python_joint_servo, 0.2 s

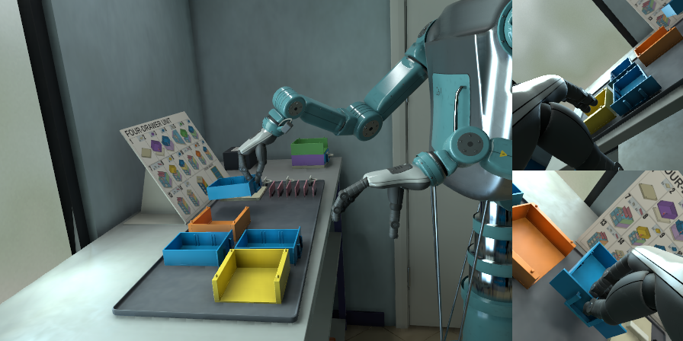R joints 49 4 -36 81 2 -86 43, 607 -92 900, 1 0 -100, 99 -16 1, 0, tips 15 42 124, 20 54 125, 4 53 126. L joints -22 20 -5 141 -7 -51 24, 388 243 883, 42 0 -91, -91 0 -42, 96, tips 15 12 123, 21 -106 124, 4 -106 125. Torso joints 316. Base. Camera 550 993 1184, 5 -97 -23, -100 -2 -9
right.servo_j([0.858, 0.070, -0.632, 1.417, 0.034, -1.506, 0.748])
right.gripper.move(0.000)
right.move_thumb(0.015, 0.042, 0.124)
right.move_index(0.020, 0.054, 0.125)
right.move_middle(0.004, 0.053, 0.126)
left.servo_j([-0.379, 0.348, -0.086, 2.459, -0.118, -0.886, 0.420])
left.gripper.move(0.096)
left.move_thumb(0.015, 0.012, 0.123)
left.move_index(0.021, -0.106, 0.124)
left.move_middle(0.004, -0.106, 0.125)
torso.move(0.316)
base.move(0.000, 0.000, 0.000)

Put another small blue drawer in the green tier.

right.servo_j([0.874, 0.068, -0.624, 1.434, 0.041, -1.540, 0.739])
right.move_thumb(0.021, 0.081, 0.101)
right.move_index(0.019, 0.029, 0.111)
right.move_middle(0.005, 0.036, 0.116)
